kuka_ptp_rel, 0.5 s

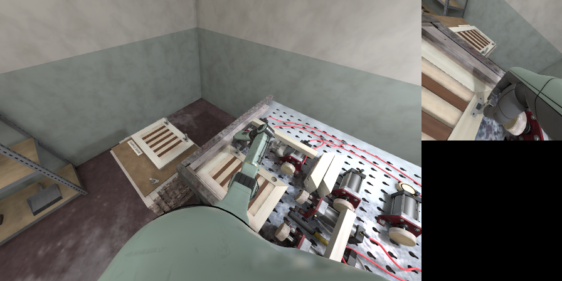R joints 44 39 59 36 -87 -73, 625 -358 874, 0 0 -100, 86 51 0, 7, tips 20 36 149, 22 70 151, 8 54 76, -14 52 67. Torso joints 674. Base. Head -15 50. Camera 105 -20 1650, 62 -17 -77, -26 -97 0

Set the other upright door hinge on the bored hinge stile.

PTP_REL {A1 0.01, A2 0.32, A3 4.27, A4 0.01, A5 -3.72, A6 2.61}
GRIP(25.8)
SET_thumb({thumb_x -0.2, thumb_y -11.2, thumb_z 0.0})
SET_index({index_x -1.8, index_y 15.6, index_z -1.1})
SET_middle({middle_x 0.1, middle_y -0.4, middle_z 9.5})
SET_ring({ring_x 0.0, ring_y -3.7, ring_z 10.5})
